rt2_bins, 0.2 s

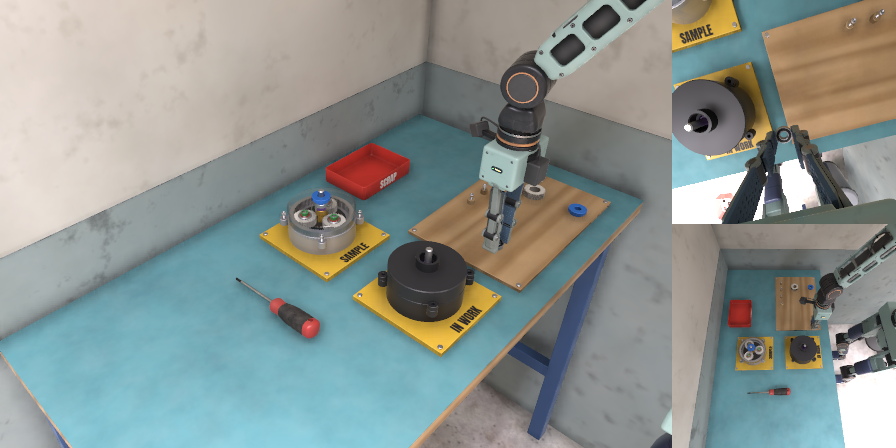R 439 -33 962, 0 0 -100, 0 -100 0, 27. Base. Camera 83 720 1583, 56 -57 -60, -72 -70 -1

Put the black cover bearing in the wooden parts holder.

0 120 112 102 128 128 128 255 128 128 128
